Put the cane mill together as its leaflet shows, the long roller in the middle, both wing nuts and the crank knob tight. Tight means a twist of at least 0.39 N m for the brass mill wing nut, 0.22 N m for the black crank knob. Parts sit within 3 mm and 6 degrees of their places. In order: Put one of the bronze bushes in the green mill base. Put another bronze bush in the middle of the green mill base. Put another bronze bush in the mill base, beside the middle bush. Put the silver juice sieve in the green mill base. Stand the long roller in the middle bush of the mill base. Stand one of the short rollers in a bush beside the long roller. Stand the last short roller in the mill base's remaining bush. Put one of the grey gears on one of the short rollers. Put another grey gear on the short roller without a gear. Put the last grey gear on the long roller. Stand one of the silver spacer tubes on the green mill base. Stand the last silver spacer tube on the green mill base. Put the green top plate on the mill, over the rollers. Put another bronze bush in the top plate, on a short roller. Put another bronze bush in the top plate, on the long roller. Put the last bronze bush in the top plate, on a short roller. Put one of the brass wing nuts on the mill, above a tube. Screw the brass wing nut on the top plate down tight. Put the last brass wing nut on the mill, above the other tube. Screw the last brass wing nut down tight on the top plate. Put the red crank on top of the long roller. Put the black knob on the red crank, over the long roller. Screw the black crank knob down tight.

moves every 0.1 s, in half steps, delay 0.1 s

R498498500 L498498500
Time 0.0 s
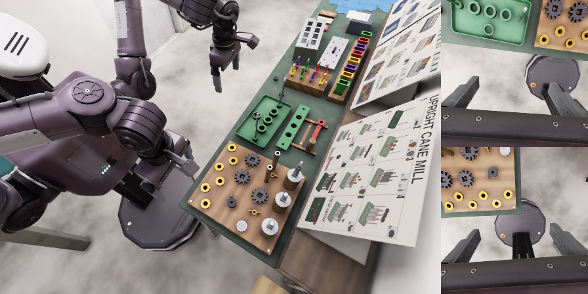C559 R461621303500600500450500414110e382544274 L495627392500600500450500414110e429557430

R496496500 L498496500
R496490500e502492500 L496490500e502492500
R496482498e504482500 L496480498e502482500
R498474498e504474500 L496472498e504472500
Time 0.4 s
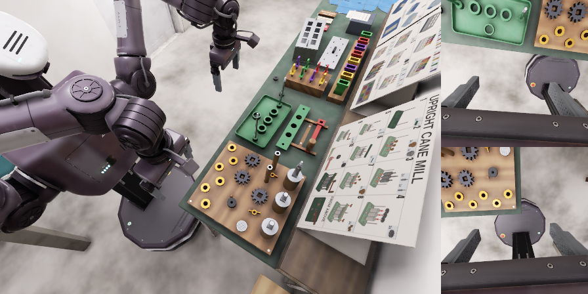C559 R461619303500600500450500413110e382542274 L495624392500600500450500414110e429555430

R498466500e504466500 L498466500e504466500
R498458500e502460502 L498458500e504460500
R496452500e500458504 L498452500e502456496
R496448500e498458504 L496448498e500454494
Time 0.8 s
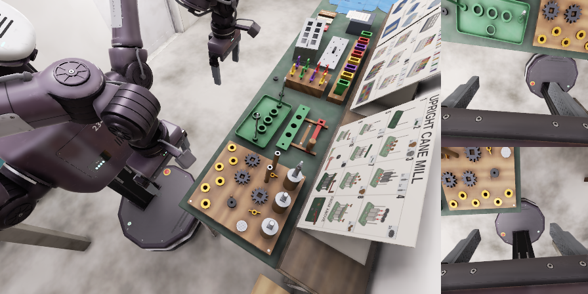C559 R461610303500600500450500414110e382534274 L496616392500600500450500414110e429547429

R496452498e500458504 L496450498e500456494
R498458498e502460502 L496456500e502458498
R498460500e504460500 L498458500e504460500
R498458500e504460500 L498458500e504458500
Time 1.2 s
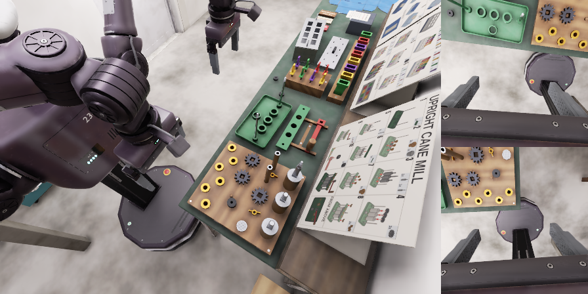C559 R461600303500600500450500413110e382525275 L495605392500600500450500414110e429537429

R496456500e502460500 L498458500e502458498
R496460498e502460500 L496458498e502460498
R496462498e504460500 L496460498e504460500
R498460500e504460500 L496458498e504460500
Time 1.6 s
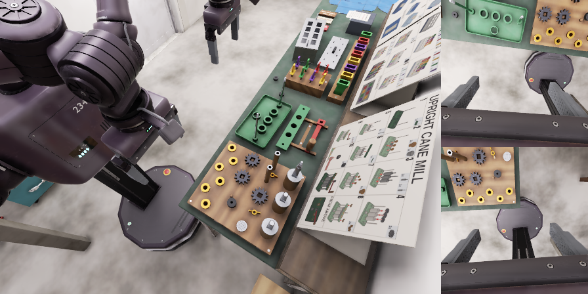C559 R461591303500600500450500414110e382516275 L495597392500600500450500414110e429528429

R498460500e504460502 L496460500e502460500
R496458500e502460502 L498458500e502458498
R496458498e502460500 L498458500e504458498
R496456498e502460502 L496456498e504458498
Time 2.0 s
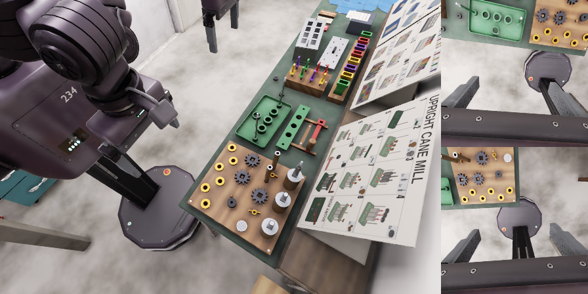C559 R461582303500600500450500413110e382507275 L496588392500600500450500414110e428519429

R496460498e504460502 L496458498e504460500
R496458500e504460502 L496458500e502460500
R498458500e504460502 L496458500e502458498
R498458500e504460502 L496456500e502458498
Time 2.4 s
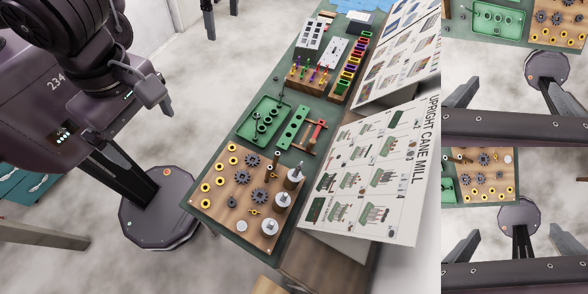C559 R461573303500600500450500413110e382498275 L495578392500600500450500414110e428510429

R496458500e504460500 L496458500e504460500
R496460498e504460500 L498460498e504460500
R496460498e502460502 L498458498e504458498
R496460500e502460502 L496458500e504460498
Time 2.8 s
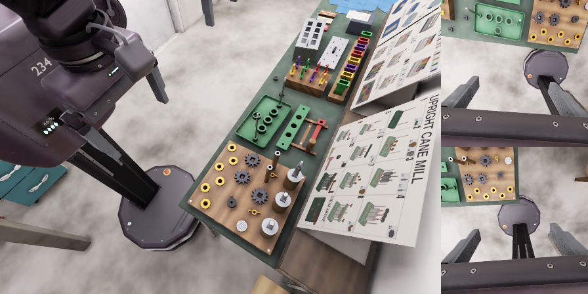C559 R461564303500600500450500413110e382489275 L496569392500600500450500414110e428501429

R496458500e504460502 L496458500e502460500
R496460500e504460500 L496460500e504460500
R496460498e504460500 L496460498e504460500
R496464498e506462498 L496462498e504462502
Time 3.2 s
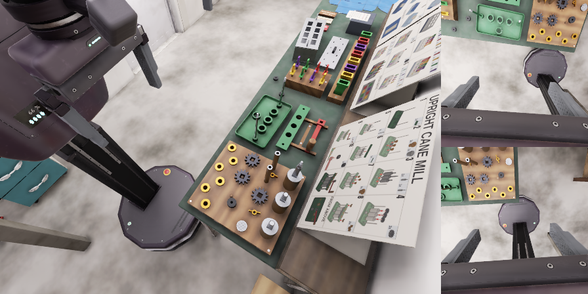C559 R461556303500600500450500413110e382480275 L495561392500600500450500414110e428492429

R498470498e508462496 L496468498e506464504
R498478500e506472498 L498478500e506474504
R496486500e504486500 L498488500e504486500
hold
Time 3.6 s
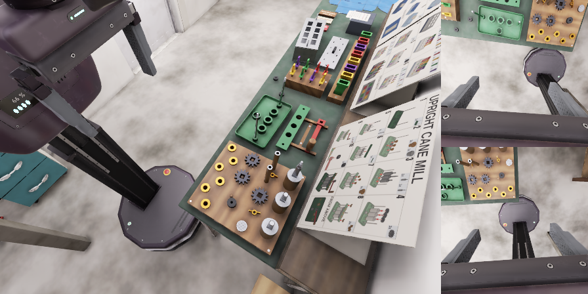C559 R461551303500600500450500414110e382474274 L496556392500600500450500414110e429487430

hold
hold
B499504495
B497512485
B495522473
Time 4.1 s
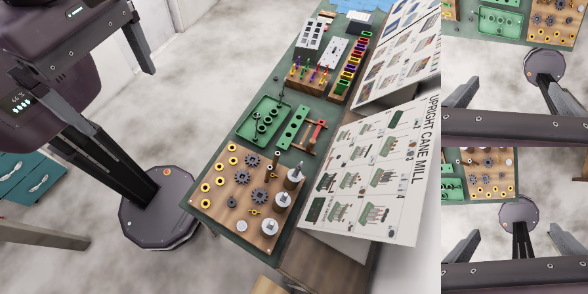C559 R461551302500600500449500414110e382474276 L496556392500600500449500414110e431487431

B494531463
B493539453
B491545446
B490549440
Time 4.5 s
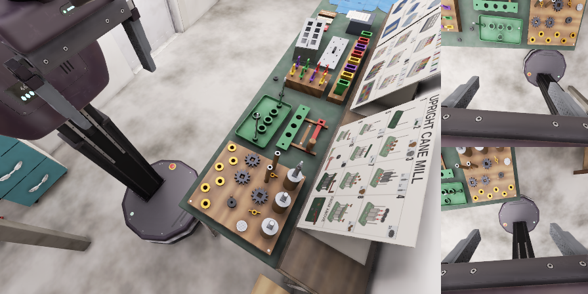C559 R460551307500600500439500421110e378474292 L506556391500600500439500421110e448487438

B491551437
B491552437
B491550439
B492546444
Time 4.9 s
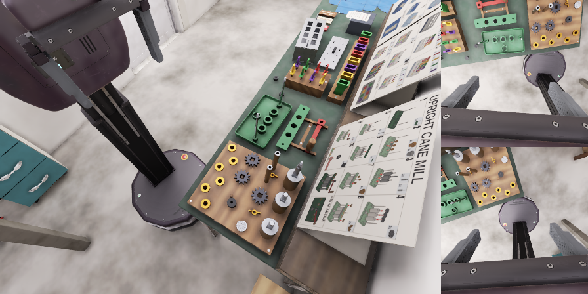C559 R461551313500600500425500434110e377474314 L522556387500600500425500434110e474487444

B493540450
B493534458
B494525469
B496516481
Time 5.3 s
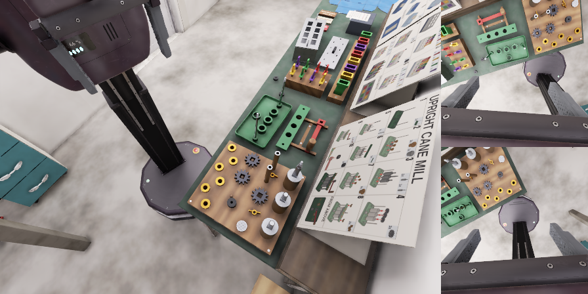C559 R462551317500600500416500446110e378474328 L533556382499600500416500446110e491486445

B499506492
hold
hold
hold
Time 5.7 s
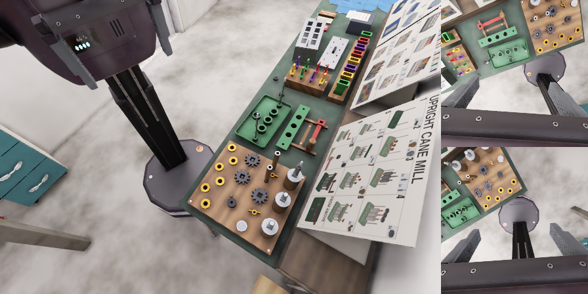C559 R461551318500600500415500448110e378474330 L534556380500600500415500448110e493486445

hold
hold
hold
hold
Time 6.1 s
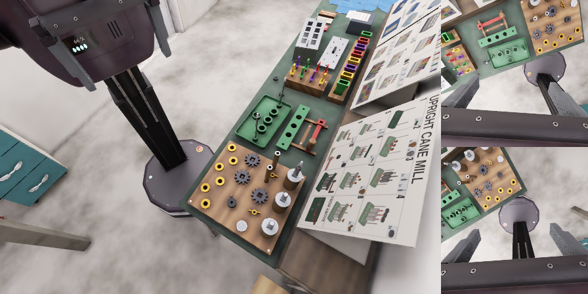C559 R462551318500600500415500448110e378474330 L534556381500600500415500448110e493487445

hold
R498502498504508498500 L500508506498496500460
R504506498510518494500 L506522518496494504460
R508508498514526494500 L512546528492490508460
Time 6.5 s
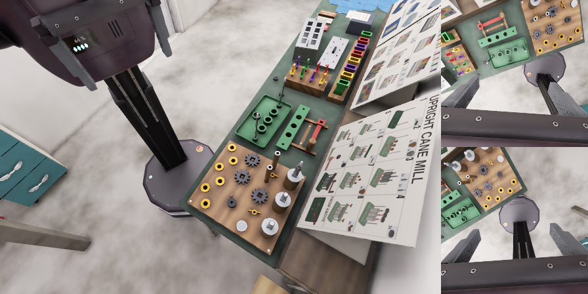C559 R462551318501600502413502451110e378475326 L535558381499600499416499446110e495489447

R508510498516530494500 L514570534488486510500e516542542
R510510498516530494500 L508586530488486512460e510540540
R508510494516532494500 L496592518488488512460e520544532
R504510492518532494500 L484596504490492514500e532548526
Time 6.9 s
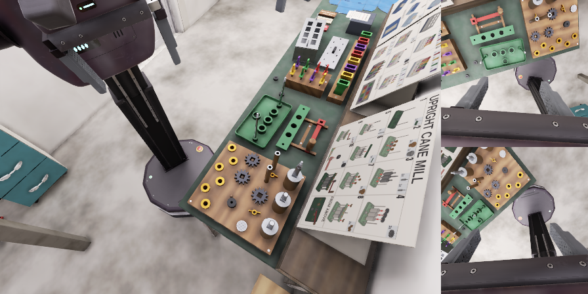C559 R465553317507599513404510473110e377479316 L538574388491599490422487439067e498499456

R504510492518532494500 L474596490492496514500e538548514
R506510492518532496500 L464592478494500512500e542548506
R506510492518532498500 L456586472496504510500e550554500
R506510492520532498500 L450580466496508510500
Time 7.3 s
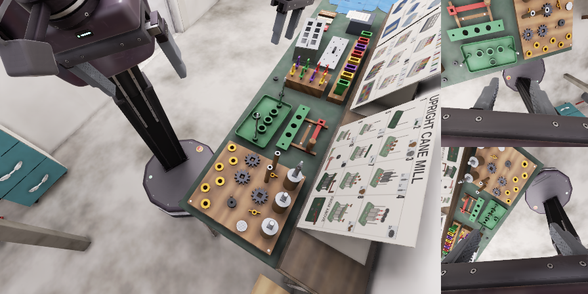C559 R467556315515596524401516499110e374485305 L532595385480597484425475439049e507510458

R504510492520532498500 L446574460496512508500
R504510492520530500500 L438568456498516506500
R502510490518530502500 L432562452500518502500
R502510488520530502500 L428558452500522500500
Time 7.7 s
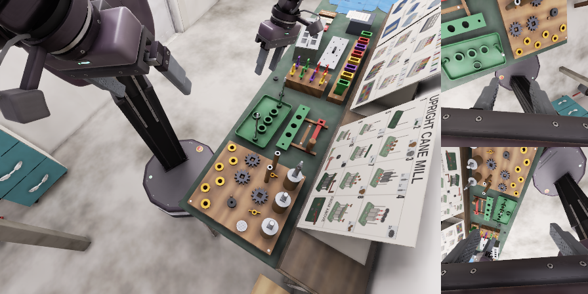C559 R469558313522591534404514525110e371492297 L520612375473595485421469447049e520521453

R504510488520530502500 L428552454500524498500
R504510490520530502500 L430546462502526492500
R502510490518528502500 L436542468502528488500e540656442
R498508490516524502500 L450534478502526488500e526614442
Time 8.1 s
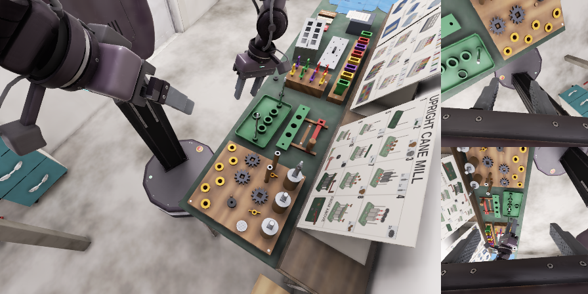C559 R470561310529586542413506548110e369500290 L505624365474596491411473463049e531549442

R498506494514520502500 L468526488502520488500e516556450
R498506494512518502500 L478522494502516488500e514520456
R498506492512518502500 L480526498504518488500e516508454
R500508490516522504500 L482536498504522482500e518510448
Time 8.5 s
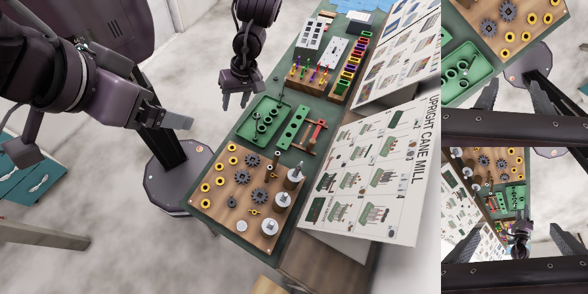C559 R471563308534582545421499562110e366505287 L498630362482598496405481477049e534556432

R500512486520526506500 L484552500502524478500e512518440
R498514482522530506500 L484572500502522478500e512518440
R498514484522530506500 L486588500502518482500e510518444
R498514486522528506500 L492596502500512490500e500524460
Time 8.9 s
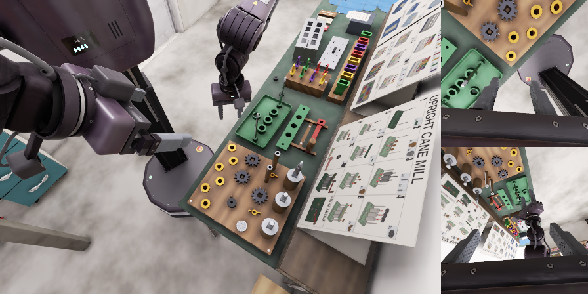C559 R471566304540577550436485575110e363512283 L495644362496600500400496493049e537559420

R498514484522528506500 L494602504500506496500
R498514484522528508500 L496602504500502498500
R496514484522528508500 L498600504
R494516482522528508500 L498592502
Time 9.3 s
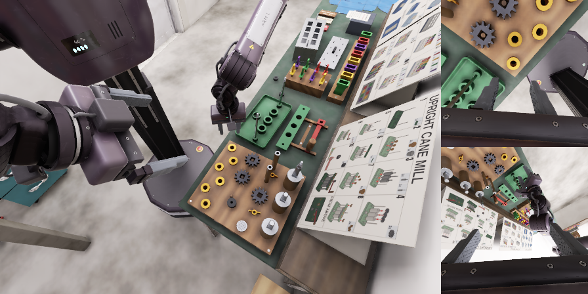C559 R471569300547571553455468583110e359520280 L495666362500600501400500498049e535568415

R494516484520526508500 L498580502
R494512486516520506500 L498556502
R496508492512514504500 L498534504
L498514502
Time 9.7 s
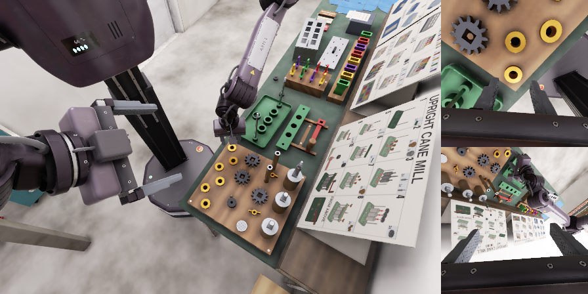C559 R471572297553566554472454584110e356525278 L495682362500600501400500498049e533574413

R498500502
hold
hold
hold
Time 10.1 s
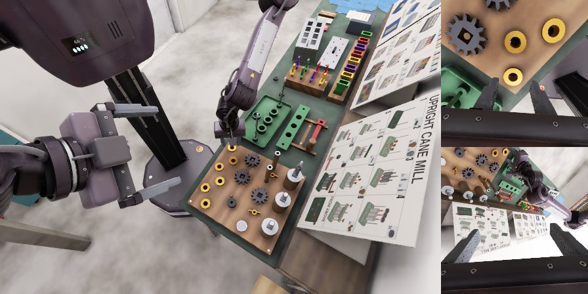C559 R471573296553565554473453584110e356525278 L495683362500600500400500498049e533574413

hold
R494498502 L496498502
hold
hold
hold
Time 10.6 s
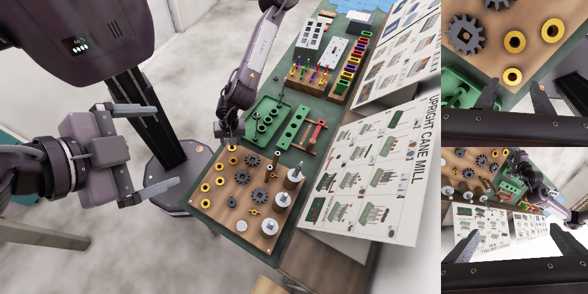C559 R470573297553565554473453584110e355525278 L494683362500600500400500498049e533574413

R498498502 L502506500
L504516500
L502526500498500500500
L502530500
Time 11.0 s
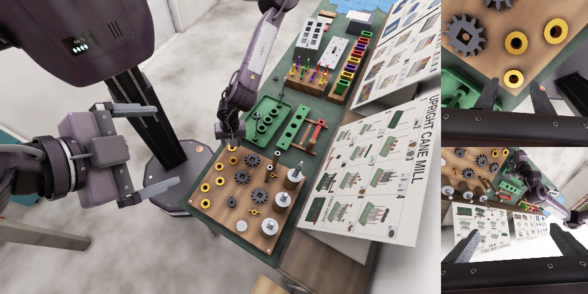C559 R470572297553565554473453584110e355525278 L495686362500600500400500497049e533575413

L502526500
L498518500
hold
hold
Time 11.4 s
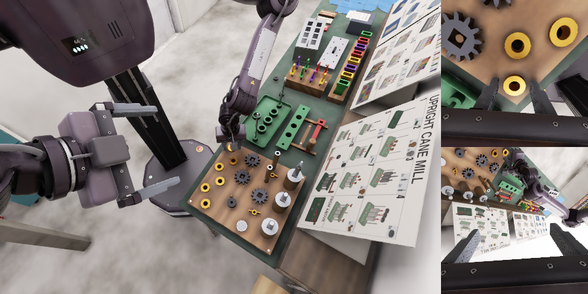C559 R470572297553565554473453584110e355525278 L495691362500600500400500497049e532577412

L500498502
hold
hold
hold
R500504498506508502500 L498500500500498500475
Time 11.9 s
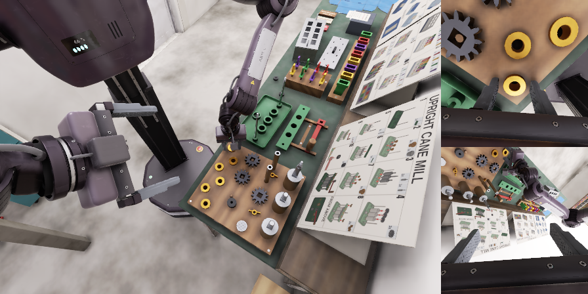C559 R470572297553565554473453584110e355525278 L495691362500600500400500497049e532577412

R502508494510514504500 L498498500
R498512490516520506500 L498488502
R492518484522526508500 L498476502
R490520482524526510500 L498468500
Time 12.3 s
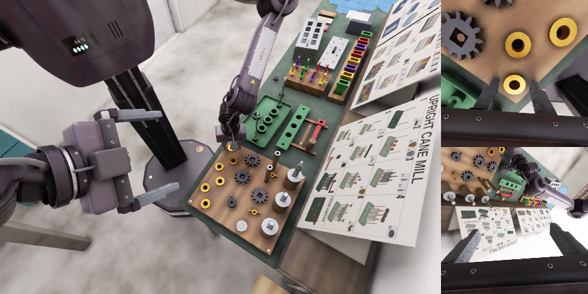C559 R470576294558561553488442580110e353530278 L496688362500600500400500497035e532576413

R490520480524526510500 L496462502
R490520480524526508500 L490462518
R488522480524526508500 L482466538
R486522482524526510500 L484478564
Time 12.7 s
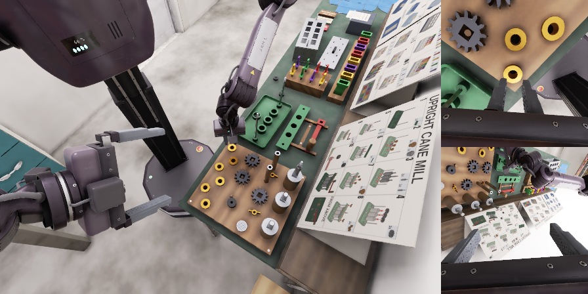C559 R468580289564556552508427568110e348537278 L493680366500600500400500497024e534572418

R486522482524526510500 L498490584
R486522482524526510500 L528494584
R486522482524526510500 L556492576
R486524480524526510500 L568492572
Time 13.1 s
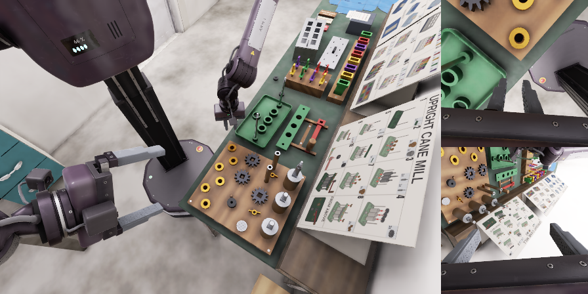C559 R466586285570552549526417550110e343542279 L499678383500600500400500497024e533562433

R484526480524524510500 L568492570
R482526480524524510500e482514504 L568492570
R480526480526526510500e480512508 L570492568
R478526480526526510500 L576492558
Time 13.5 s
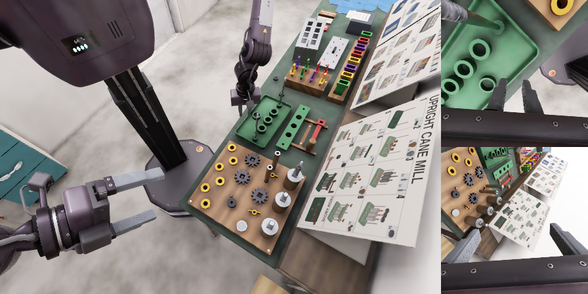C559 R462591280575549544541413527110e338546281 L515677398500600500400500497024e529549446

R478528480524524510500 L584494546
R478528480524524510500 L592496530
R476530480526526510500 L592502520
R476530482526526508500 L582514514
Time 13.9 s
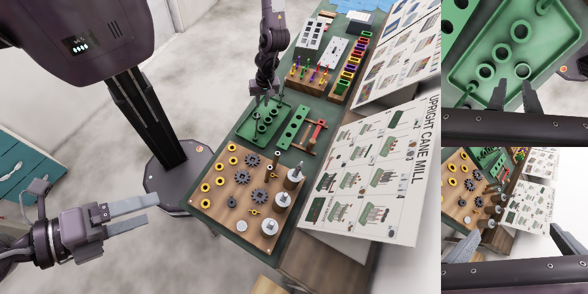C559 R458598275579547539550414501110e333550283 L535677406500600499400500497024e527545449

R476528484524524508500 L564528512
R478522488520518508500 L536532506
R482514492514514506500 L510528502
R488508496 L498516502
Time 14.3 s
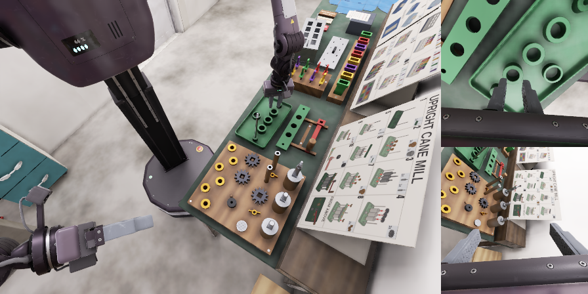C559 R454603272582546534554418481110e330552285 L544682407499600500400499497024e529549446

R494502500502502500500
hold
L498498500
R498500500 L498496500500500498525
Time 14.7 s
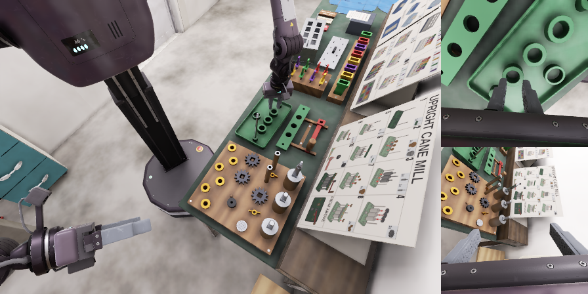C559 R453604272582546534554418479110e329552286 L544684407500600500400500497024e529550445

R492506496504504502500 L498484500
R486512490510510504500 L494470500500500500500
R478520486518518506500 L480452498
R470526484524522508500 L460440494
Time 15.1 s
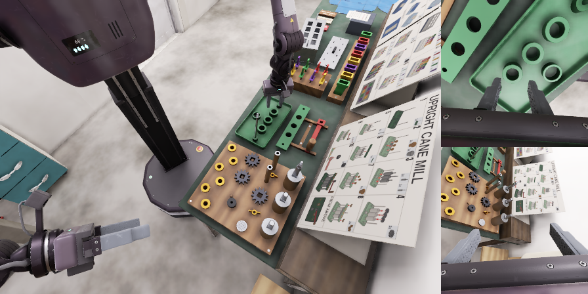C559 R451607270583546531554422468110e327553287 L542678407500600500400500497049e528546448

R466530484526524508500 L434454490
R466530484524526508500 L410476488
R464532484524526508500 L400492486
R464532486526524508500 L400498484
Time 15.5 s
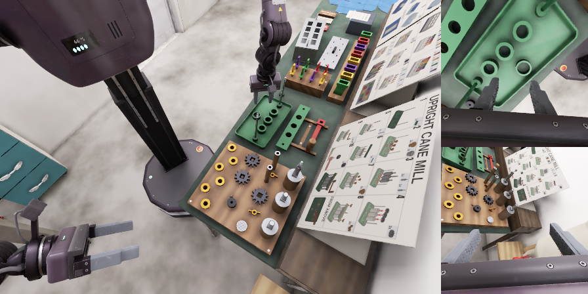C559 R444614266586546523550434444110e322555290 L525671404501600500400500497049e526542451

R464532488526524508500 L402502480
R464532488526526510500 L406502470
R462532488524526510500 L420504450
R458532488524526508500 L434508432
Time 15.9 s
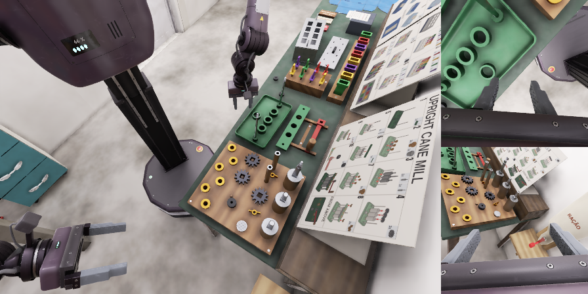C559 R436621263586548516542451424110e318555294 L505672397500600500400500497049e529549446

R458532490526526506500 L456510416e528568428
R458532490524526508500 L472510408
R456532490524526508500 L482510402
R454530492524526508500 L480514406
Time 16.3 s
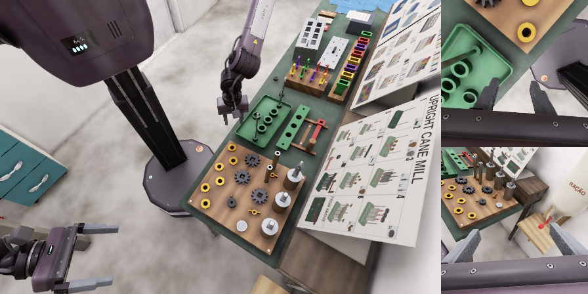C559 R427628260586551508527469409110e314554298 L497674376500600500400500497049e534563429

R454528494524526506500 L484524416
R452530496524528506500 L488536432
R450530496524528508500 L492536462
R452528498522526506500 L498530488
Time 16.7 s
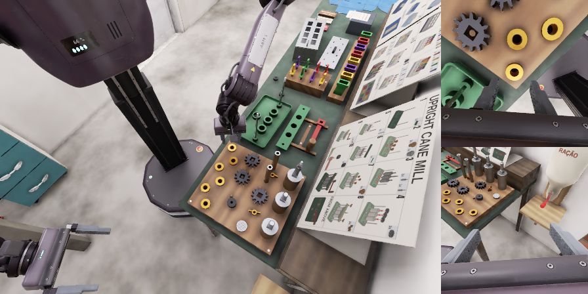C559 R416635258584554500508488401110e310553302 L495681361500600500400500497049e533573414

R456524500520524506500 L500516502
R466518500516518504500 L500504504
R482508500508510502500
hold
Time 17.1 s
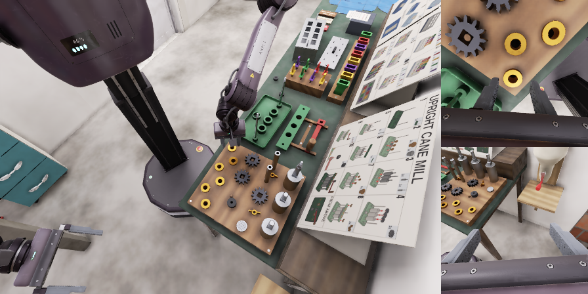C559 R409640258582557495494500400110e308551304 L495683362500600500400500497049e533574414

R500500502
hold
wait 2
R502498502 L500500502
L502500502
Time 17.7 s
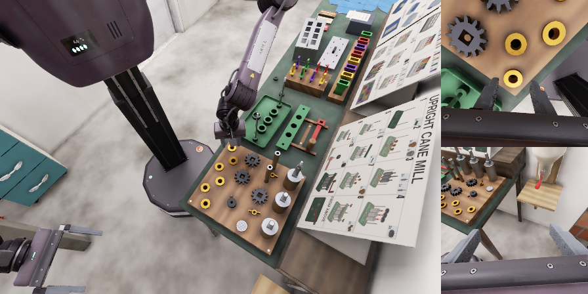C559 R409640258582557495494500400110e308551304 L495683361500600500400500497049e533574414

R502496502
hold
R500498504
hold
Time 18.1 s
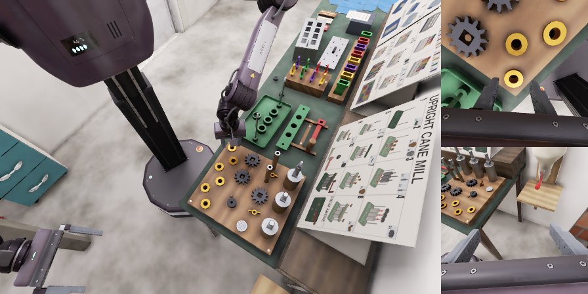C559 R409640258582557495494500400110e308551304 L495683361500600500400500497049e533574414

L500504504
L500510504
L500518504
L502528504
L502528504
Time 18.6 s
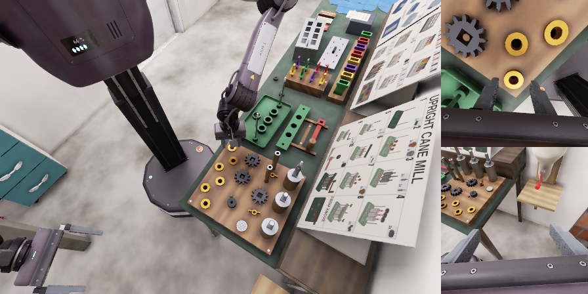C559 R409640258582557495494500400110e308551304 L495687362500600500400500497049e532576413

L500522504
L500512502500500500500
hold
hold
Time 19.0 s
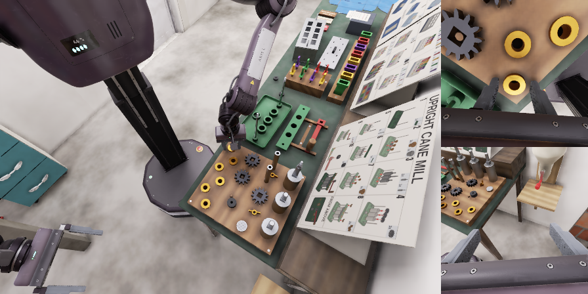C559 R409640258582557495494500400110e308551304 L495691362500600500400500497049e532578413

hold
L500500502500500500475
hold
hold
hold
